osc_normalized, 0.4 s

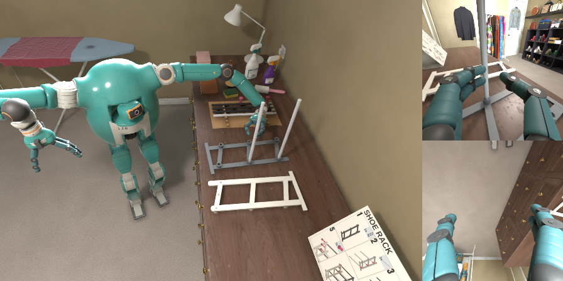R 395 -312 351, 11 13 -98, 2 99 14, 126, tips 0 -75 146, 12 74 147, -12 74 147. L 441 557 160, 67 -74 -6, -74 -67 -5, 23, tips 0 21 145, 12 -20 147, -12 -20 147. Base. Camera 1172 -114 1105, -60 35 -72, 46 89 4

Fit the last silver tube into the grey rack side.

[0.000, 0.000, 0.000, 0.000, 0.000, 0.000, -1.00, 0.000, 0.000, 0.000, 0.000, 0.000, 0.000, 0.000, 0.000, 0.000, -0.374, 0.031, -0.004, 0.379, 0.135, -0.228, 0.62, 0.000, 0.000, 0.000, 0.000, 0.000, 0.000, 0.000, 0.000, 0.000, 0.000, 0.000, 0.000]
